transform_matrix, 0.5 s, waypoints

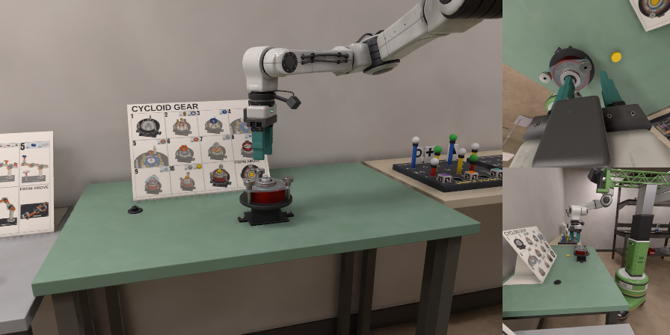R 642 308 161, 0 0 -100, 82 -58 0, 50. Base. Camera -262 557 389, 93 -23 -28, -24 -97 -1
matrix: 0.576 0.818 -0.004 0.642 0.818 -0.576 -0.002 0.308 -0.004 -0.002 -1.000 0.161; gripper: 0.050
base: 0.000 0.000 0.000

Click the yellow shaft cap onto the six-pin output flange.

matrix: 0.576 0.818 -0.002 0.706 0.818 -0.576 -0.004 0.245 -0.004 0.000 -1.000 0.104
